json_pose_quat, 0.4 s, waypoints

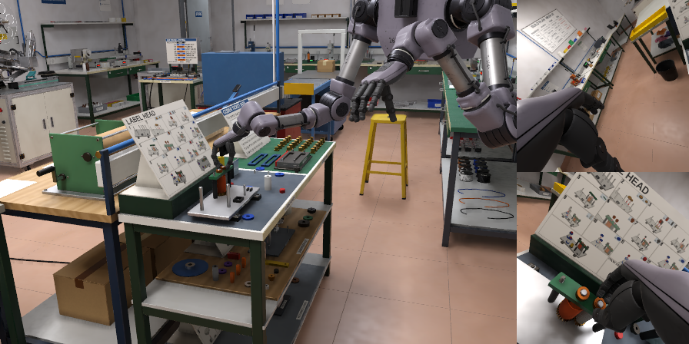R 540 -416 929, 4 -2 -100, 64 -77 4, 17, tips 15 32 124, 22 64 125, 5 63 125, -12 43 56, -28 40 51. L 438 231 1196, 13 16 -98, -99 11 -12, 96, tips 15 12 123, 26 -105 124, 5 -106 125, -16 -106 122, -40 -102 103. Base. Camera 1271 1083 1424, -48 -82 -30, -86 51 -2
{"right": {"position": [0.540, -0.416, 0.929], "rotation": [0.014, 0.939, 0.342, 0.016], "gripper": 0.017, "thumb": [0.015, 0.032, 0.124], "index": [0.022, 0.064, 0.125], "middle": [0.005, 0.063, 0.125], "ring": [-0.012, 0.043, 0.056], "little": [-0.028, 0.040, 0.051]}, "left": {"position": [0.438, 0.231, 1.196], "rotation": [0.104, -0.668, 0.737, 0.015], "gripper": 0.096, "thumb": [0.015, 0.012, 0.123], "index": [0.026, -0.105, 0.124], "middle": [0.005, -0.106, 0.125], "ring": [-0.016, -0.106, 0.122], "little": [-0.040, -0.102, 0.103]}, "base": [0.000, 0.000, 0.000]}

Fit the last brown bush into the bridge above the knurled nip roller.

{"right": {"gripper": 0.019, "thumb": [0.015, 0.031, 0.124], "index": [0.022, 0.066, 0.125], "middle": [0.005, 0.065, 0.125], "ring": [-0.012, 0.043, 0.055], "little": [-0.027, 0.040, 0.051]}, "left": {"rotation": [0.099, -0.669, 0.736, 0.011]}}
